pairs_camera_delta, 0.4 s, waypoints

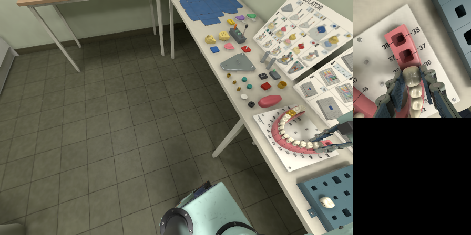R 555 104 561, 1 49 87, 2 87 -49, 30. Base. Camera 614, 0 -49 -87

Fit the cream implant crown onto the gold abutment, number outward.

position x=+0 y=+1 z=+2 grip=-8 | base forward=+0 left=+0 turn_left=+0.0
